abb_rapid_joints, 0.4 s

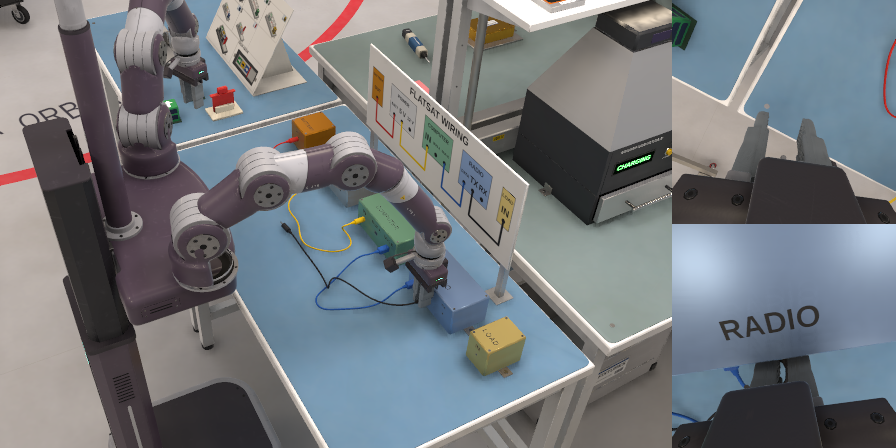R joints 12 53 20 71 0 37 -14, 517 -288 48, -2 0 -100, 3 -100 -1, 12. L joints 58 19 25 100 0 36 -35, 256 509 183, 0 0 -100, 39 -92 0, 32. Torso joints 789. Base. Camera -203 -1270 1349, 34 66 -67, 90 -44 1
T_ROB_R: MoveAbsJ [12.3,53.4,19.9,71.0,0.1,36.9,-13.9], vmax, fine, tool0;
T_ROB_R: g_MoveTo 12.5;
T_ROB_L: MoveAbsJ [58.2,19.2,24.7,99.6,0.1,36.4,-35.5], vmax, fine, tool0;
T_ROB_L: g_MoveTo 31.5;
Set_torso [789.1];
Set_base [0.0,0.0,0.0];

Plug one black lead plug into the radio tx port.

T_ROB_R: MoveAbsJ [12.2,53.9,19.6,70.5,0.0,37.4,-13.8], vmax, fine, tool0;
T_ROB_R: g_MoveTo 0.0;
T_ROB_L: MoveAbsJ [58.1,19.3,24.7,99.5,0.1,36.4,-35.3], vmax, fine, tool0;
Set_base [0.3,-0.1,0.1];
